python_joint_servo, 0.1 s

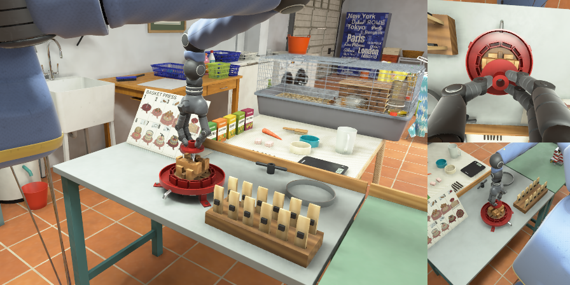R joints 101 32 -114 118 -70 -1 74, 644 -113 995, 0 0 -100, -17 99 0, 21, tips 0 -21 176, 15 22 178, -15 21 178. Torso joints 821. Base. Camera -134 -973 1415, 67 65 -34, 71 -71 4
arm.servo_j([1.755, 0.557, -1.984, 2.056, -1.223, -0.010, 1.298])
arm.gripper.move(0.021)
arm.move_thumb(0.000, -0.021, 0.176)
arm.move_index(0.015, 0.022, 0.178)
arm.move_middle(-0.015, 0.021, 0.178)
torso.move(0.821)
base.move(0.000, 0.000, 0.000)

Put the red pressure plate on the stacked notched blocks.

arm.servo_j([1.733, 0.553, -1.993, 2.043, -1.211, -0.031, 1.288])
arm.gripper.move(0.006)
arm.move_thumb(0.000, -0.005, 0.170)
arm.move_index(0.015, 0.008, 0.173)
arm.move_middle(-0.015, 0.005, 0.172)
